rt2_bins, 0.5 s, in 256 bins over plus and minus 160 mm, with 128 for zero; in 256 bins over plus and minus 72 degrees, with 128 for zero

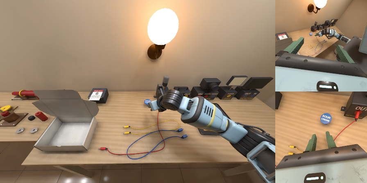R 548 -94 930, 54 26 -80, 44 -90 0, 32. L 240 282 1351, 57 -72 -41, -72 -67 18, 110. Base. Head 0 41. Camera 166 0 1382, 75 0 -66, 0 -100 0

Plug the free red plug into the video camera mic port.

0 69 202 127 128 128 164 181 128 128 128 128 128 128 0 128 128 128 128 128
